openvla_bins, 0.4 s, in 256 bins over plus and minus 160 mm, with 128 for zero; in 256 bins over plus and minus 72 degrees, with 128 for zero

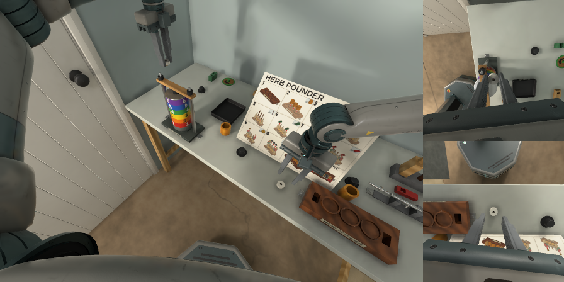R 264 117 585, 0 61 79, -69 -57 44, 44. L -176 -308 655, 0 61 79, 55 -66 51, 27. Base. Head 8 52. Camera 625, 0 -61 -79

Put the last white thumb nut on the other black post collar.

128 128 128 128 128 128 87 123 135 121 128 93 83 42 128 128 128 128 128
